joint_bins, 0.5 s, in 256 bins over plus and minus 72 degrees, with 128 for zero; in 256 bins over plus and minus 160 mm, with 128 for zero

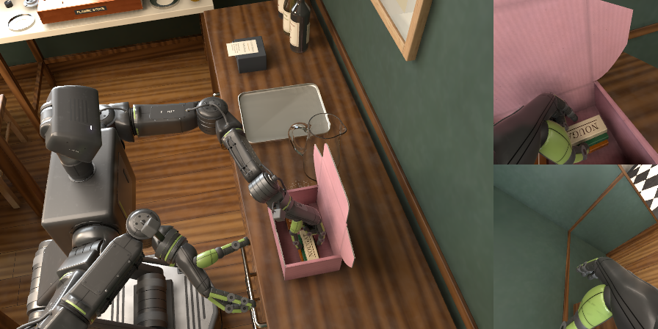R joints 16 123 24 140 -112 89 14, 388 -368 395, 100 -3 -9, -5 -94 -33, 96, tips 15 -12 123, 21 106 124, 4 106 125, -13 107 122, -28 104 102. L joints 86 3 -91 75 52 -59 93, 576 -152 48, 2 -43 -90, -100 -4 0, 26, tips 15 -18 124, 15 -76 126, 6 -43 74, -10 -41 65, -21 -39 59. Torso joints 371. Base. Camera 384 -753 1243, 4 60 -80, 99 -14 -6

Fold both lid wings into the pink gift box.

128 128 128 128 128 128 128 255 128 128 128 128 128 128 128 128 128 128 128 128 128 128 128 123 125 133 122 124 144 134 71 128 128 128 128 128 128 128 128 128 128 129 129 128 128 128 128 128 128 128
